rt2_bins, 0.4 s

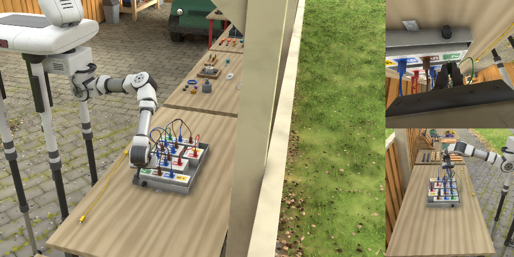R 646 -233 94, -17 68 -72, -97 -26 -1, 12. Base. Camera 1195 -1470 1026, -24 84 -48, 96 28 2

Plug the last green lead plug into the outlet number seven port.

0 128 130 121 130 129 128 255 128 128 128
